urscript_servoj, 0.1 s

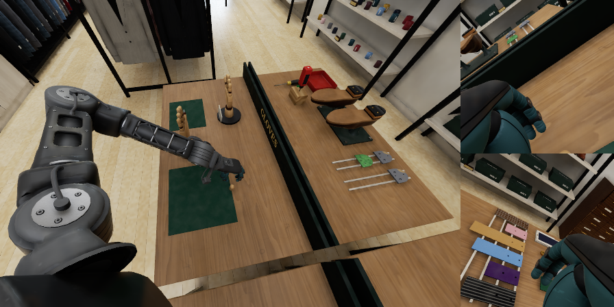R joints 36 106 -28 131 -110 78 -103, 422 -458 1104, 0 1 -100, 76 -65 0, 56, tips 15 11 124, 24 82 125, 6 82 125, -10 41 66. L joints 64 87 -99 128 41 -31 39, 400 306 835, -1 -1 -100, -91 42 1, 31, tips 14 -24 124, 24 -70 125, 6 -70 125, -10 -40 66. Torso joints 350. Base. Head 53 56. Camera 203 57 1503, 34 45 -83, 80 -60 0
servoj([0.6345, 1.8430, -0.4926, 2.2796, -1.9217, 1.3650, -1.7967]) # right
rq_move(107) # right
set_thumb([0.015, 0.011, 0.124]) # right
set_index([0.024, 0.082, 0.125]) # right
set_middle([0.006, 0.082, 0.125]) # right
set_ring([-0.010, 0.041, 0.066]) # right
servoj([1.1143, 1.5182, -1.7335, 2.2263, 0.7183, -0.5405, 0.6887]) # left
rq_move(173) # left
set_thumb([0.014, -0.024, 0.124]) # left
set_index([0.024, -0.070, 0.125]) # left
set_middle([0.006, -0.070, 0.125]) # left
set_ring([-0.010, -0.040, 0.066]) # left
set_torso([0.350])
set_base([0.000, 0.000, 0.0000])
set_head([0.9263, 0.9792])

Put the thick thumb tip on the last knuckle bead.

servoj([0.6340, 1.8422, -0.4932, 2.2791, -1.9228, 1.3641, -1.7962]) # right
servoj([1.2128, 1.4833, -1.8888, 2.2059, 0.5971, -0.5122, 0.7810]) # left
set_thumb([0.015, -0.024, 0.124]) # left
set_index([0.024, -0.069, 0.125]) # left
set_base([0.000, 0.000, 0.0001])
